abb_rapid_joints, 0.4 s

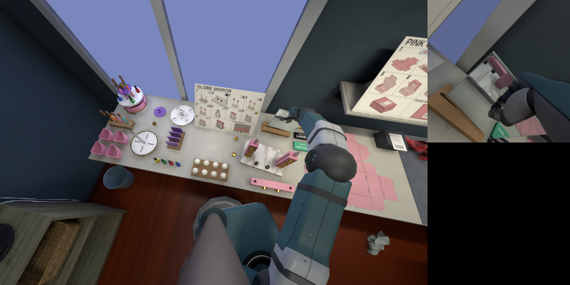R joints -55 67 62 13 -9, 478 612 162, 9 -4 -100, 47 88 1, 1, tips 16 38 124, 24 53 125, 6 53 125. Torso joints 766. Base. Head 80 67. Camera -50 232 913, 7 38 -92, 99 -17 0
MoveAbsJ [-54.9,67.4,61.8,13.1,-9.1], vmax, fine, tool0;
g_MoveTo 0.6;
Set_thumb [15.7,37.5,124.0];
Set_index [24.1,53.2,125.1];
Set_middle [6.1,53.1,125.2];
Set_torso [765.9];
Set_base [0.0,0.0,0.0];
Set_head [80.1,67.0];

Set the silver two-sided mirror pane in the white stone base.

MoveAbsJ [-48.6,56.6,81.3,4.8,-3.5], vmax, fine, tool0;
g_MoveTo 0.3;
Set_thumb [16.4,48.0,120.0];
Set_index [22.7,47.8,123.0];
Set_middle [5.7,47.9,122.8];
Set_head [80.0,67.0];
